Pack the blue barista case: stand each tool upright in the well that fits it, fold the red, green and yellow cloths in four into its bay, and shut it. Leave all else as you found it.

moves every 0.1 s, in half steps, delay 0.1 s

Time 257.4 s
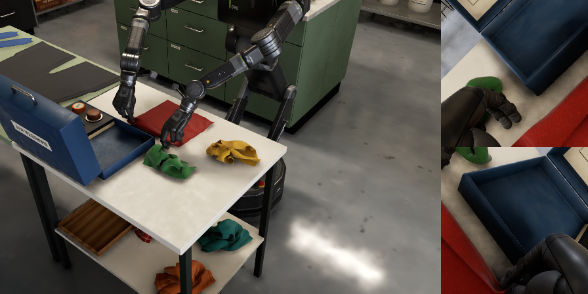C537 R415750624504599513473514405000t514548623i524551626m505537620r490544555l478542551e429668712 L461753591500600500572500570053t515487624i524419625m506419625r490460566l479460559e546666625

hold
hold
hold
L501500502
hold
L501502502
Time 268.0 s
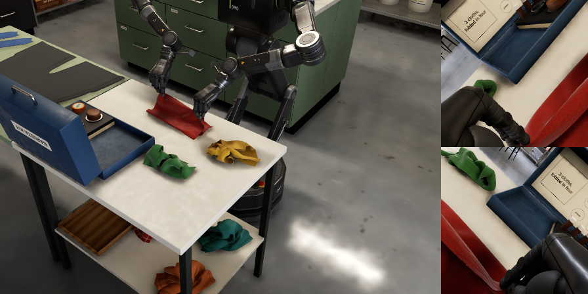C537 R444740657494598483463482409000t514548623i524551626m505537620r490544555l478542551e412668748 L486740617489599493584513553000t514464625i524453625m507450627r490457556l478458551e582664616

R517514513519502493500 L512514508515500475500
R515514513519502493500 L512514508515500475500
R515516513519502493500 L511516505513500477500
R514520508517502492500 L509518505511500482500
R512522508514500494500 L507520504508500486500
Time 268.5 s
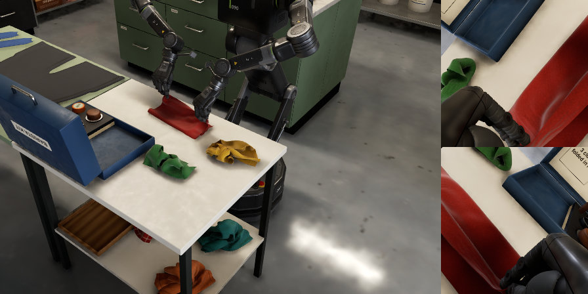C537 R448744661500600499460499408000t514549623i524551626m505537620r490544555l478542551e413667743 L489744619510599506584488553000t514463625i524453625m507450627r490457556l478458551e574657616

R511524505514500494500 L508524502508500488500
R511522505512500495500 L508524502507500490500
R507518504510500495500 L506518502505500491500
R505514504507500496500 L504510501504500495500
R503506503504500499500 L502504501
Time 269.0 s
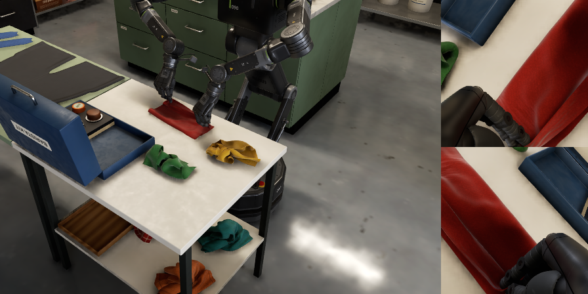C537 R451750662506599511460512409000t514549623i524551626m505537620r490544555l478542551e414668739 L491750620521597513582476552000t514463625i524453625m507450627r490457556l478458551e569658616

Rt503514494
hold
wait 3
R499500502
hold
R499498502
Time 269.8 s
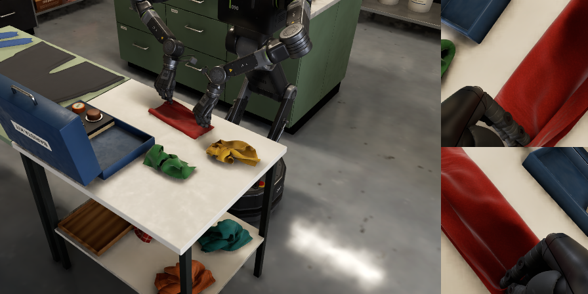C537 R451752663506599513460514409000t514549623i524552626m505537620r490544555l478542551e415669738 L491751620521597514582475552000t514463625i524453625m507450627r490457556l478458551e569659617

Re499492496
hold
hold
hold
R495490494 L497492495
